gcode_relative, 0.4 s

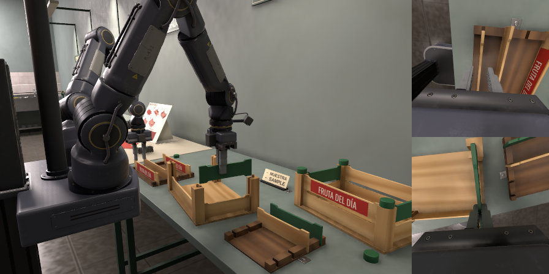R 396 -219 161, 0 0 -100, -16 -99 0, 5. L 333 350 85, 0 0 -100, 100 3 0, 28. Base. Camera -83 -917 433, 51 84 -20, 85 -53 -3

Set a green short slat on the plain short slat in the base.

T1 G91 G1 X-0.2 Y0.2 Z-10.2 A0.0 B0.0 C0.0 S0.0
